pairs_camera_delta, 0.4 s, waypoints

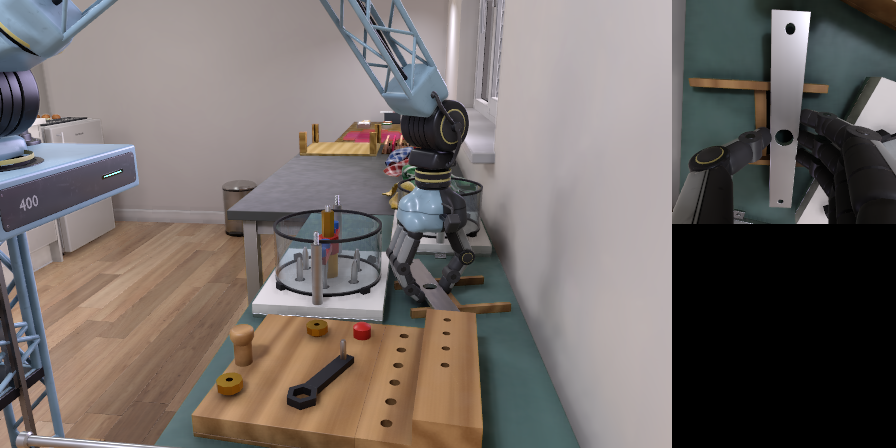R 166 104 941, 3 95 30, -99 6 -11, 32, tips 0 -28 175, 30 27 178, 0 27 178, -30 27 178. Camera 406, -1 -96 -29

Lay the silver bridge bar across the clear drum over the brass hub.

position x=-28 y=-138 z=-33 rotation rx=-0.4 ry=+3.0 rz=+0.6 grip=-14 thumb thumb_x=+0 thumb_y=+19 thumb_z=-7 index index_x=+0 index_y=-10 index_z=-3 middle middle_x=+0 middle_y=-10 middle_z=-3 ring ring_x=+0 ring_y=-10 ring_z=-3
